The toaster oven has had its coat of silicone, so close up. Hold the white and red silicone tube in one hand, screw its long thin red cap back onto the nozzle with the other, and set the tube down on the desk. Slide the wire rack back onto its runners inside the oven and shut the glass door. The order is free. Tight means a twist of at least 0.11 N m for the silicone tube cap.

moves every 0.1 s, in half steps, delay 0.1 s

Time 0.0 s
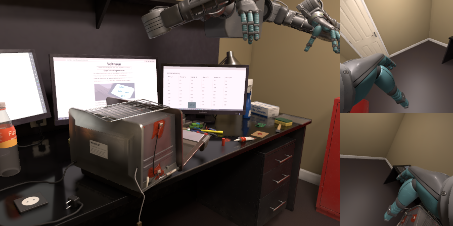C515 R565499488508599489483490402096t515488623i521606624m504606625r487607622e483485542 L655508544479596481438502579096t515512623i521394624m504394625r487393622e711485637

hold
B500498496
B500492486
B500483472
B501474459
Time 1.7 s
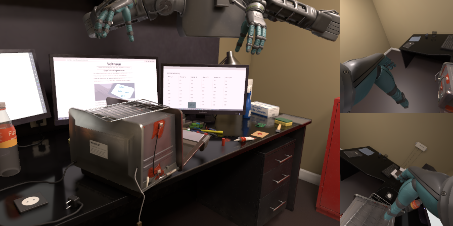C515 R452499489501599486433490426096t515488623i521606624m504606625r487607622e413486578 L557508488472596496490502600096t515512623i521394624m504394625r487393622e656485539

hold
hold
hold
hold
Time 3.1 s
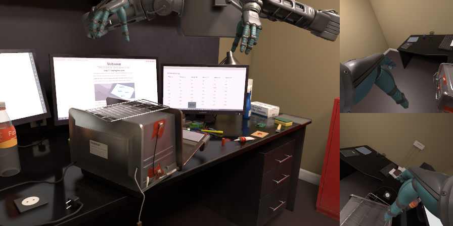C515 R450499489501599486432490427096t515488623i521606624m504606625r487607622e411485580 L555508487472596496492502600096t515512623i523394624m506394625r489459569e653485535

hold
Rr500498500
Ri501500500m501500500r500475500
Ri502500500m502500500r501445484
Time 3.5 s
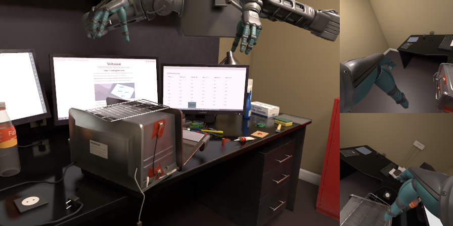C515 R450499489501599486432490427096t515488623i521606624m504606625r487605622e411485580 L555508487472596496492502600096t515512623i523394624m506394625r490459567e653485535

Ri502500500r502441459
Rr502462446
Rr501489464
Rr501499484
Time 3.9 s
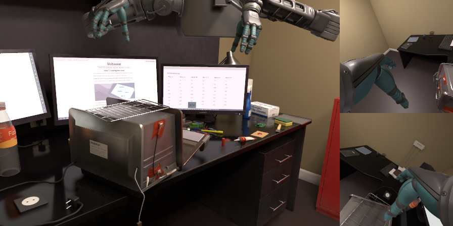C515 R450499489501599486432490427096t515488623i523606624m506606625r489540575e411485580 L555508487472596496492502600096t515512623i523394624m506394625r490459567e653485535

Rr501500495
R500502497t500506501i501491501m500493500 L500502500t500494501i500509501m500507500
R498506486493500500500t500512501i500485501m500488500r500500499 L503512502501502506500t500488501i500515501m500512500
R493512468486500499500t500513501i500486500m500488500 L508528503502506511500t500487501i501514500m500512500
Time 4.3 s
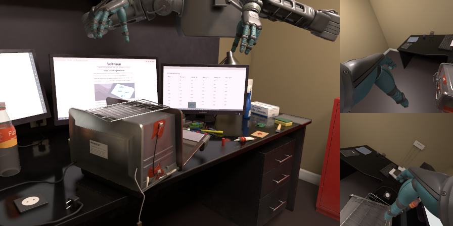C515 R450500489501599485432490427095t515491624i524600625m506602625r490540566e411485580 L555508487471596496492502600095t515509624i523400625m506398625r490459567e653485535

R491524444474502498500t500513500i500489500m500488500 L514552505506512519500t500487500i501511500m500512500
R488532420461500499500t500512500i500488500m500488500 L517570507508516526500t500488500i500511500m500512500
R497542412454494502500t500513500i500487500m500488500e503510507 L521586512508516530500t500489500i500506500m500512500
R509548415452488505500t500513500i500488500m500488500e503506500 L524592515508518533500t500494500i500505500m500505500
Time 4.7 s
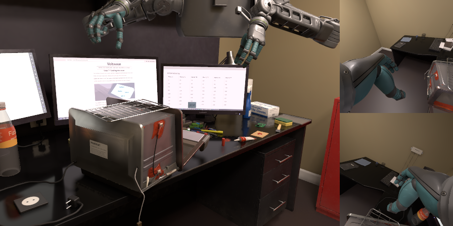C515 R448505474502593464432475431062t515508624i523583625m506586625r490540566e412487581 L558520489457590504501496600062t515492624i524417625m506414625r490459567e661492544

R527548425455482507500t500511500i500495500m501488500 L524596518510518534500t500501500i500501500e548522574
R546550440461476509500t500509500i500495500m501495500 L524598518511518533500t500492499i500506499m500504499r500500498e536514563
R566552454466470513500t500502500i500496500m500495500e513528482 L524598522509518531500t499500500i500501500m500501500r500500499e525510550
R582554465471464513500t500503500m500497500e524552488 L522594524509516529500t500489499i500505500m500506499r500500498
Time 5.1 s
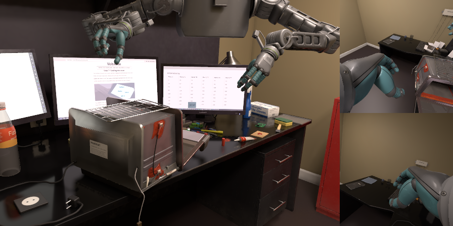C515 R455515458504579438444451433038t515521624i523573625m507575625r490540566e412488579 L562541493438577517516491598050t515486624i524421625m506419625r490459566e671497559

R600556478475460511500t500504499m500496499e532566493 L521580522508512523500t500502500i500498500m501500500r500500501
R609554490479460512500t501514497i500494499m500492498r500500497e537570497 L516566519507508517500i500498500
R612552502482460512500t500504499i500497499m500497499r500500499e537566500 L514556518507508515500
R611552511485460511500t500496501i500501500m500501501r500500501e538558502 L514552518505508514500
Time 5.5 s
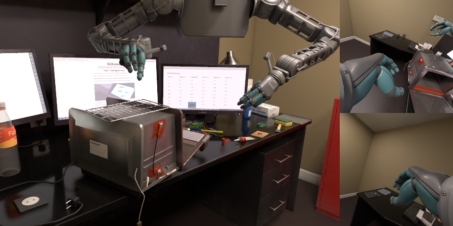C515 R477526454516568428469434431024t516529623i523568625m506568624r490540565e418501577 L566557499429565527526489596050t515486624i524420625m507420625r490459566e673498565

R609550520489460512500i500504501r500500502e536548504 L514546518505506511500
R610548525492460511500t500495501m500503501e535544503 L512546521505504511500
R608548531493460510500e535540503 L512552524505506511500
R605548536494462508500e534538505 L517564532507506510500
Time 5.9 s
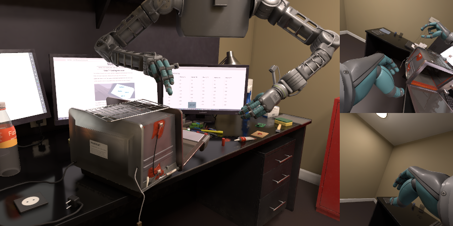C515 R501536458531564429495427432033t515523624i523571626m507571625r490540566e426512577 L569567503424557532531488594052t515487624i524420625m507420625r490459566e672503568

R602546544496462509500e534534505 L521576542507506510500
R601546548497462508500e532532503 L527588554509504509500
R597546553499462509500e534530505 L528592567508502506500
R595546556497462510500e534530507 L531590574508500503500
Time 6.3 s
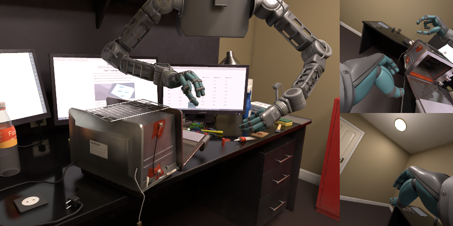C515 R524546468546564438518425436034t515522624i523571626m506571625r490540566e434519578 L573584513422549538535484592052t515487624i524420625m507420625r490459566e668513578

R592546561497462510500e535528510 L532584582508496496500
R588546566500464510500e536526511 L533576588505490489500
R585546571500464510500e535522513 L533568595504486484500
R581546576499462512500e526518504 L532560599504482478500
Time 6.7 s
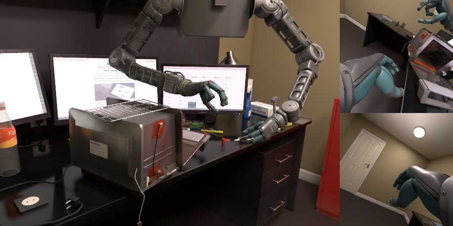C515 R546557485557568453543427447034t515522624i523571626m506571625r490540566e443527580 L581603534422552536528477593052t515487624i524420625m507420625r490459566e668517594

R576546579499462512500e517512490 L527548599502480474500
R572546581501462513500e510506480 L524538594501478471500
R568546584502462514500e507502470 L518526584502478474500
R564548586501462516500e506500465 L518518574498478476500e526466482
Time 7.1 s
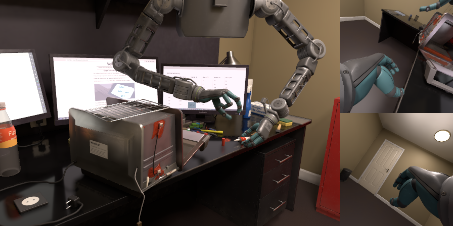C515 R561565501561572467561431461034t515522624i523571626m506571625r490540566e446529579 L586612552429565527511473596052t515487624i524420625m507420625r490459566e673512600

R557548588501462516500e508500461 L517514572499478474500e516478499
R554550593501460516500e511502464 L517514576499478470500
R547550596500460517500e517506470 L515512578498476469500
R542550599499458519500 L517508579496474468500
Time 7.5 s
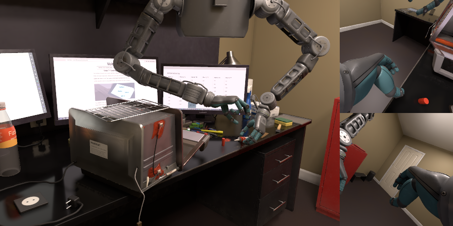C515 R573576521559579484577439481034t515522624i523571626m506571625r490540566e448529571 L590615568440578514489474596052t515487624i524420625m507420625r490459566e677507599

R534552603499458522500 L514504579497472466500
R528552601499458522500 L514502577497470466500
R520554603498456523500 L511500577496470465500
R511556604496456526500 L509498576493470465500
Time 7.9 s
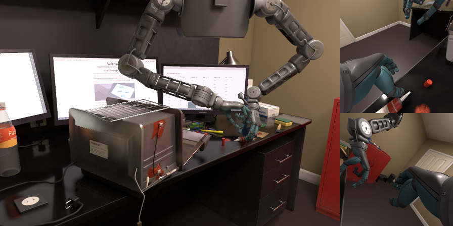C515 R580590547546589501588454512034t515522624i523571626m506571625r490540566e455532567 L595616586462593500461484591052t515487624i524420625m507420625r490459566e673511610

R502558603495454528500 L510496571493472465500
R493556599493454530500 L509494563495474469500
R485556590491454533500e537508487 L507496545498480476500
R478554582488456533500e538508485 L505498528499488484500
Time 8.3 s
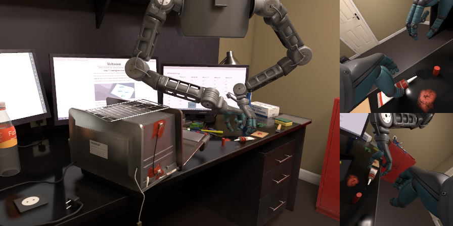C515 R579601566527596507587472540034t515522624i523571626m506571625r490540566e461534566 L597615599482598492444496583052t515487624i524420625m507420625r490459566e667516617

R472548566487460532500 L502500511497494493500
R471540553487466528500
R477528535490476520500
R487516518493486513500
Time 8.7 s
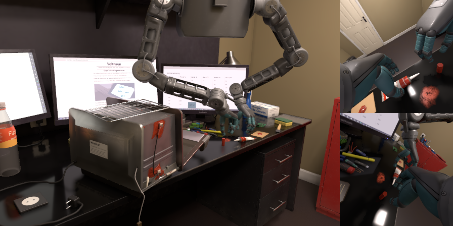C515 R573611580504600502576496565034t515522624i523571626m506571625r490540566e468536564 L598615601487599490441500580052t515487624i524420625m507420625r490459566e663518620

R493508507498494506500
hold
hold
R503498500500500500500
R500500500t500502500i500499500m500499500 Lt500499500
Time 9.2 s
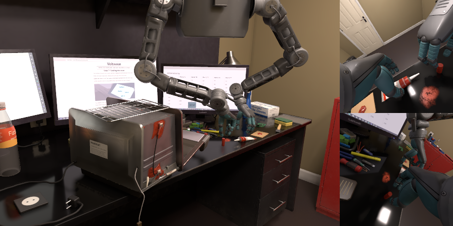C515 R571613581500600500573500568034t515522624i523571626m506571625r490540566e470536564 L598615601487599490441500580052t515487624i524420625m507420625r490459566e663518620

R498504503t501510498i500494499m500495499r500500499 L501506498t501490500i500505500m499504500r500500499
R494512505t500502500i500499500m500499500r500500499 L501514496t500499500i500501500m499500500r500501500
R493520507t501512497i499494498m500494498r500500498 L499526492t501487498i499507499m500506499r500500498e488514489
R494526505500498500500t499498501i500499500m500499500r500500501 L497534490501498498500t500502500i500501500m500501500r499500500
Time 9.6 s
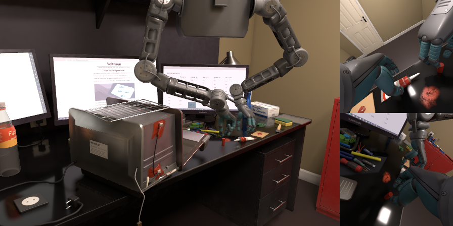C515 R570614582500600500573500568026t516528624i523568625m506569625r490540565e470536565 L598617600487599490441500580045t515482624i524422625m506422625r490460566e662519619

R496526502t500508498i500495499m500495499r500500499 L497536493
R500524500t499495501i501503501m500501501r500500501 L500532497t499506501i500498501r500500501
R500522500t500496501i500502501 L501526498
R500518500i500503501 L501518498
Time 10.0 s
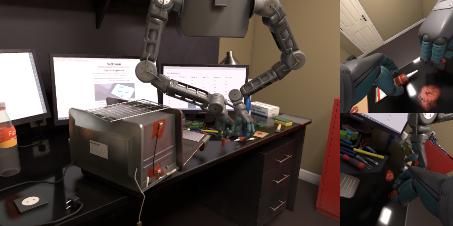C515 R570620582500600500573500569020t515531623i524566625m506566625r490540565e472537566 L598625599488599491440500580045t515483624i524423625m506423625r490460566e658522618

R500512500t500497501 L500512500
R500508500 L500508500
hold
hold
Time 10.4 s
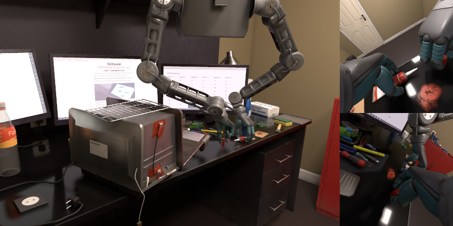C515 R570622582500600500573500569026t515526624i523567626m507567625r490540566e472537566 L598627599488599491440500580045t515483624i523423626m506423625r490460566e658523618

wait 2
Lt500498500i500502500
Lt500494500i500505500m500504501
L500502500i500506500
Lt500495500i500506500m500505500
Lt500496500i500506500m500506500
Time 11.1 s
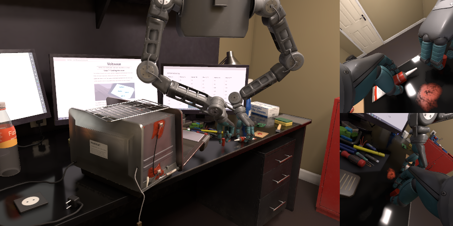C515 R570622582500600500573500569026t515526624i523567626m507567625r490540566e472537566 L597627599488599491440500580037t515479624i523427626m506426626r490460566e657523618

Lt500496500i500506500m500506500
Lt500496500i500506500m500505500
Lt500498499i500502499m500501499
Lt501492498i500504498m500503498r500500499
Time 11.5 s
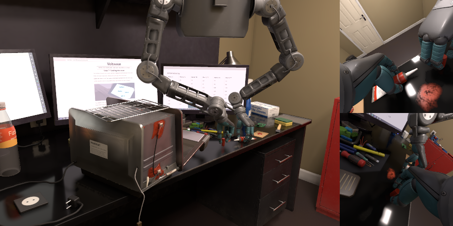C515 R570622582500600500573500569026t515526624i523567626m507567625r490540566e472537566 L597627599488599491440500580029t515476625i524433626m506431626r490460566e657523618

Rt500506500i500495500m500495500 Lt501485497i499506498m500506498r500500497
Lt501484496i499507498m500507498
Ri500494500m500495500 Li499508498m500507498r500500497
Rt500505500i500494500m500495500 Lt501485496i499509498m500508497r500500497
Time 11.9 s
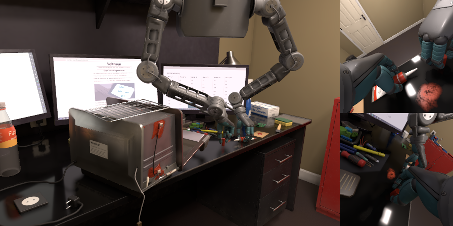C515 R570622582500600500573500569018t515530624i523564626m507563625r490540566e472537566 L597628599488599491440500580027t515475624i524433625m506432625r490460563e657523618

Rt500504500i500494500m500495500
Rt500504500i500494500m500495500 Lr500500497
Rt499500500i500494500m500499500
Rt500504499i500498499m500499499 Lr500499497
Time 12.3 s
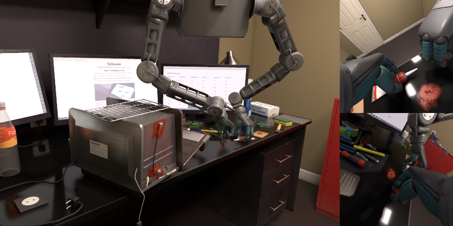C515 R570622582500600500573500569010t515534625i524558626m507558626r490540566e472537566 L597628599488599491440500580027t515475624i524434625m507432625r490460560e657523618

Rt501509497i499498498m500497498r500500499
Rt502513496i499497498m499495498r500500497
Rt501509497m499496498 Lt502485496r500499498
Rr500500497
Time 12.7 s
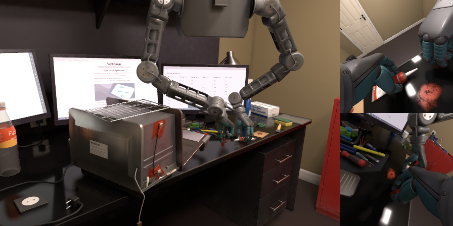C515 R570622582500600500573500569007t515535624i524557625m506558625r490540565e472537566 L597628599488599491440500580027t515475624i524434625m507432625r490459557e657523618

Rt501507498r500500497
hold
Rr500500497
hold
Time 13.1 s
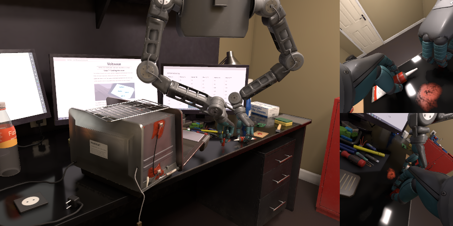C515 R570622582500600500573500569007t515535624i524557625m506558625r490540561e472537566 L597628599488599491440500580027t515475624i524434625m507432625r490458556e657523618

Rr500501497
hold
hold
R497490498502492497500r500501499 L500494500499502502500
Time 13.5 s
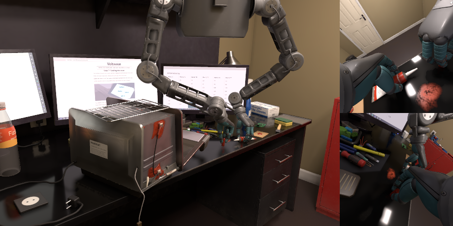C515 R570622582500600500573500569007t515535624i524557625m506558625r490541558e472537566 L597628599488599491440500580027t515475624i524434625m507432625r490458556e657523618

R492478494506482492500 L500486500499502504500
R483460486508464486500 L500474497498502506500
R477444481510448480500 L496466495495502506500
R475436477507436473500 L495458494494504508500
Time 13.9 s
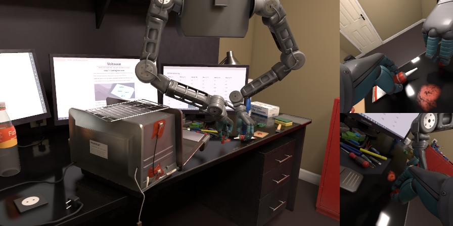C515 R568618581505600503562494578007t515535624i524557625m506558625r490542557e470536561 L597625599485598490441499581027t515475624i524434625m507432625r490458556e660522618

R474434479505432469500t501509497i499495498m500495498r500501499 L493454493493506510500
R475436480505430466500t501510497 L493456490492506511500e526480492
R475442480500430466500t501511497i499494498 L489458487493504513500e523482489
R477446481497432463500 L486458485493504513500
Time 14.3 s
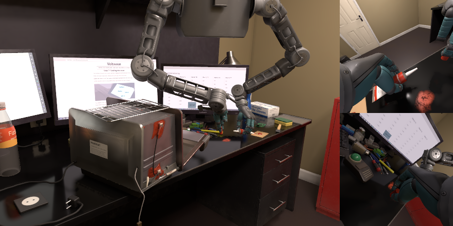C515 R563604577523596513515483597007t515535624i524556625m506558625r490543556e468531550 L595615597478597486444499583027t515475624i524434625m507432625r490458556e665517618

R478450482494434461500 L482460484492506511500
R480456483488436459500m500494498 L478462482492506511500
R481460482484438457500 L478466479495506511500
R484466484483440456500 L476470478495506511500
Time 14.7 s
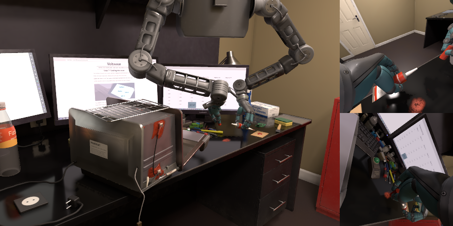C515 R558592574541588524462493592006t515536624i524556625m506558625r490543556e466526542 L591607593469593482447499585027t515475624i524434625m507432625r490458556e669514617

R486470485478442455500 L476472475492504511500
R487474488475446452500 L472474475492504511500
R489478487471448452500 L473476473493504510500
R491484489469452451500 L469478471493506510500
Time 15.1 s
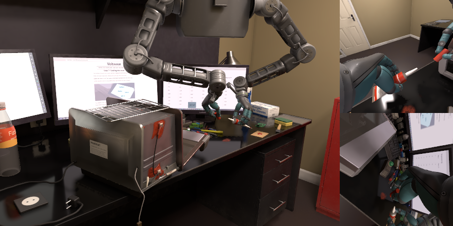C515 R556585571558575532430525567006t515536624i524556625m506558625r490543556e461520536 L586600588461590479450499587027t515475624i524434625m507432625r490458556e670513615

R493488490467454449500 L470482473495506511500
R491492491466460451500 L470486473495504511500
R495496494467466457500t500509497i498495498 L473488476494502508500
R498498496475476467500t500507498i499496499m500496498 L480492480496502505500
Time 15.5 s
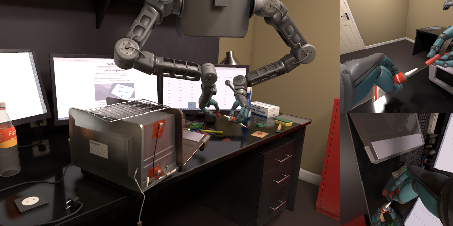C515 R555582569571559537430564531006t515536624i524556625m506558625r490543556e451515536 L579596582453585476454499589027t515475624i524434625m507432625r490458556e669514614

R500500497485486479500 L488496489498502503500
R500500497493494490500 L495498496
R500500500
L500500500
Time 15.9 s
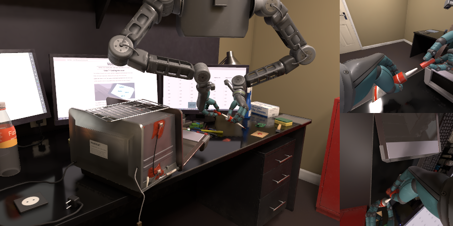C515 R554581568576551539440579513007t515535624i524556626m506558625r490543556e446513537 L576595579451583475455500589027t515475624i524434625m507432625r490458556e668515613

hold
hold
R502500501
R505498504499500502500
R510498510498502503500
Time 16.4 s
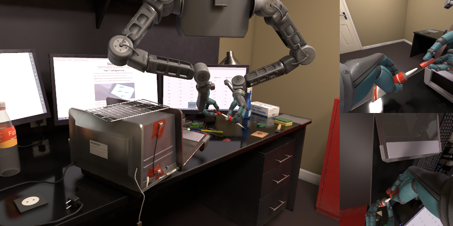C515 R555581568577551539440579514007t515535624i524556626m506558625r490543556e446513538 L576595579451583475455500589027t515475624i524434625m507432625r490458556e668515613

R517500514
R524508515499500502500e526514494
R525514513
R525516510
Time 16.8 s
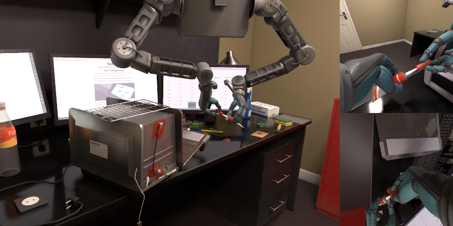C515 R558582571576553538439578513007t515535624i524556626m506558625r490543556e450515537 L576595579451583475455500589027t515475624i524434625m507432625r490458556e668515613

R519516511
R514510508
R512508504
R508506503t502508497
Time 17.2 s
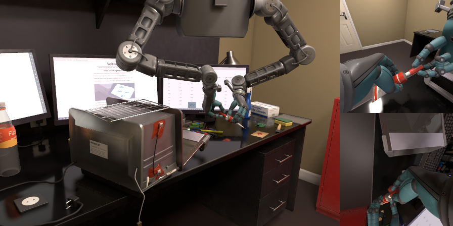C515 R562584573576553538439578513007t515535624i524556626m506558625r490543556e455518537 L576595579451583475455500589027t515475624i524434625m507432625r490458556e668515613

hold
R502500501
hold
hold
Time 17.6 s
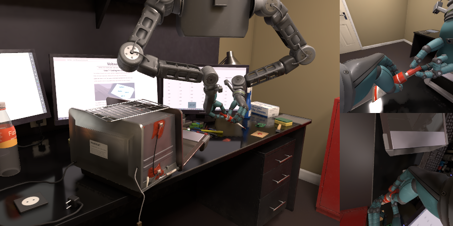C515 R563585573576553538439578513007t516535624i524556626m506558625r490543556e456519537 L576595579451583475455500589027t515475624i524434625m507432625r490458556e668515613

hold
R500500500517512507500
R500500500536524516500
R500500500554538524500
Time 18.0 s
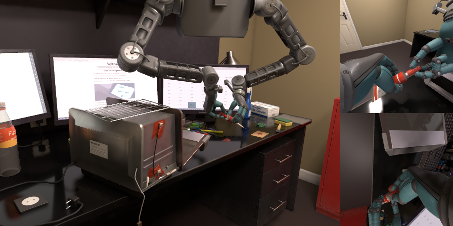C515 R563585574576553538437574523007t516535624i524556626m506558625r490543556e457520538 L576595579451583475455500589027t515475624i524434625m507432625r490458556e668515613

R499500502568550532500
R499500502576554535500
R500500500578554536500t501509498i498495498m500495498
R500500500578554536500t501510498
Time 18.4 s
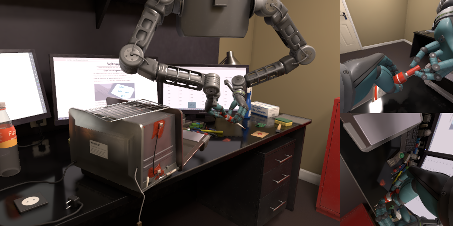C515 R563585574576553537439541568007t516535624i524556626m506558625r490543556e457522541 L576595579451583475455500589027t515475624i524434625m507432625r490458556e668515613

R500500503578554536500t501511497
R499500504578554536500
R500500503576556535500
R499500502576556535500
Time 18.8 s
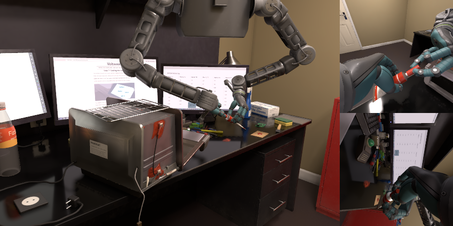C515 R564586574576553538470478593007t515535624i523556625m507558625r490543556e457526548 L576595579451583475455500589027t515475624i524434625m507432625r490458556e668515613

R499500502576554535500
R499500502576554535500
R500500503576554535500
R500500503576556535500
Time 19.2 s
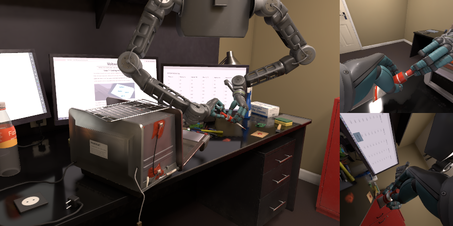C515 R564586574577552537517428567007t515535624i523556625m507558625r490543556e453529559 L576595579451583475455500589027t515475624i524434625m507432625r490458556e668515613

R499500502575556537500
R500500503575554537500
R502500501575554537500
R502500501575556537500
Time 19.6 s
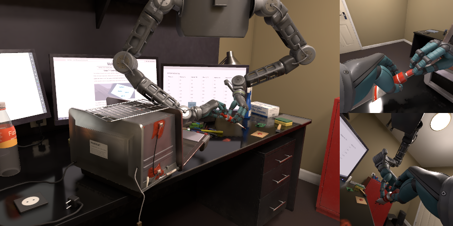C515 R564586574577553536555417505007t515535624i523556625m507558625r490543556e446528572 L576595579451583475455500589027t515475624i524434625m507432625r490458556e668515613

R500498503575556537500
R502498504575556537500
R502500504576554538500 Lt503484496m499507498r500499500
R502500504576554538500t503511496m499494497
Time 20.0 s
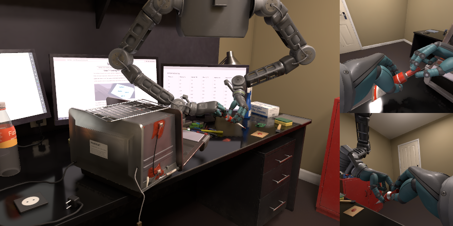C515 R564586574576554536563451440007t515535624i523556625m507558625r490543556e439524586 L576595579451583475455500589027t515475624i524434625m507432625r490458556e668515613

R503498502575554537500
R504498505575554537500
R504498505575554539500e540494605
R505498504575554539500
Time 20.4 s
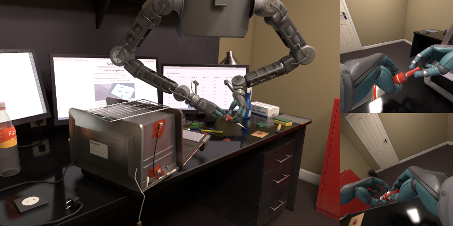C515 R564586574576553537536512408007t515536624i523556625m506558625r490543556e439521603 L576595579451584475455500589027t514475624i524434625m506432625r490457556e668515613

R504496501572552537500e573504587
R503498502559542530500
R503498502542530523500
R502498501524516515500
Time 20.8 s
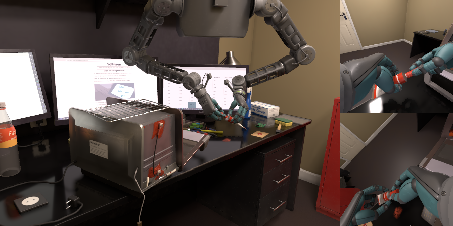C515 R564586574576553537491565425007t516536624i523556625m506558625r490543556e455521623 L576595579451584475455500589027t513475624i524435625m506432625r490457556e668515613

Lt507484496i499507498
Rt501510497i499494497
hold
Rt501513496i499492497m500493497 Lt507480494i499508497m499509497
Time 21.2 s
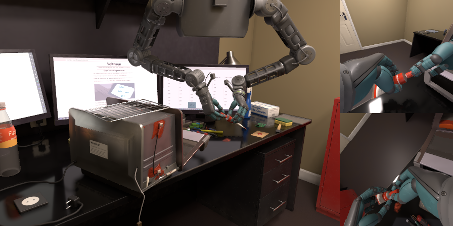C515 R564586574576554537484570430007t516536624i523556625m506558625r490543556e457522624 L576595579451583475455500589027t513475624i524435625m506432625r490457556e668515613

R504498498t502521492i498488496m500489495r500500501 Lt508472490i498512496m499513495
R505498496t502526489i497486494m499487493 Lt508471490
Lt508470490i498513496m500513495
R504498498m499486493r500500499
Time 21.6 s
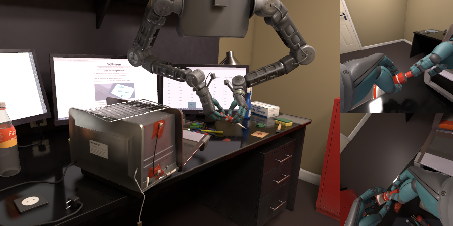C515 R564586574576554537484570430004t516537624i524555625m505558625r490543557e457522624 L576595579451584475455500589026t514475624i523435625m505432625r490457556e668515613

Ri497488495
Rm501485493
hold
hold
R504498498
